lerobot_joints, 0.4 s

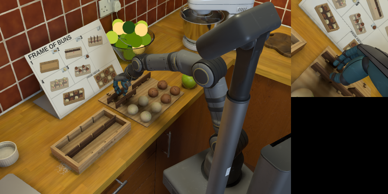R joints -15 19 0 97 8 28 -12, 550 160 79, 0 0 -100, 93 37 0, 17, tips 13 25 104, 20 54 105, 6 54 105. Torso joints 524. Base. Camera -422 614 927, 67 -39 -63, -51 -86 0
{"j1.pos": -15.5, "j2.pos": 18.8, "j3.pos": 0.0, "j4.pos": 97.0, "j5.pos": 7.8, "j6.pos": 27.7, "j7.pos": -11.8, "grip.pos": 21, "thumb_x.pos": 12.8, "thumb_y.pos": 24.6, "thumb_z.pos": 104.1, "index_x.pos": 20.3, "index_y.pos": 54.0, "index_z.pos": 105.5, "middle_x.pos": 5.5, "middle_y.pos": 53.9, "middle_z.pos": 105.2, "t1.pos": 523.6, "forward.pos": 0.0, "left.pos": 0.0, "turn_left.pos": 0.0}

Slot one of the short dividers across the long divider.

{"j1.pos": -13.9, "j2.pos": 19.5, "j3.pos": 0.5, "j4.pos": 97.0, "j5.pos": 9.0, "j6.pos": 27.0, "j7.pos": -13.8, "grip.pos": 21, "thumb_x.pos": 13.0, "thumb_y.pos": 23.7, "thumb_z.pos": 104.1, "index_x.pos": 20.3, "index_y.pos": 54.1, "index_z.pos": 105.4, "middle_x.pos": 5.5, "middle_y.pos": 54.0, "middle_z.pos": 105.1, "t1.pos": 523.6, "forward.pos": 0.1, "left.pos": 0.0, "turn_left.pos": 0.0}
